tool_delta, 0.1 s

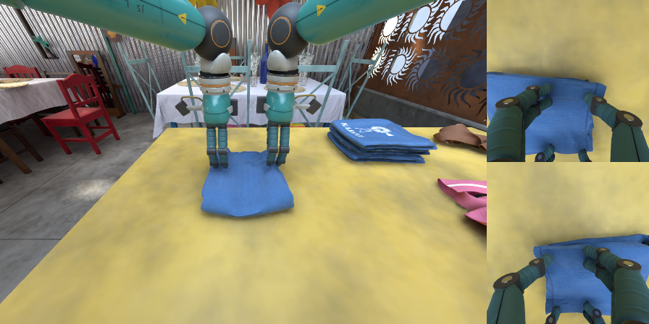R 72 212 343, -2 100 1, 1 1 -100, 45, tips 0 -32 146, 12 30 146, -12 30 146. L -54 216 340, 0 100 -1, 0 1 100, 46, tips 0 32 146, 12 -31 147, -12 -31 147. Base. Head 0 35. Camera 1058, 0 57 82, 100 0 0

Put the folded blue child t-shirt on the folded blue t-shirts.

R500500506500500501501t500500499i500500500m500500500 L500500505500500500501t500500500i500500500m500500500 B500500500
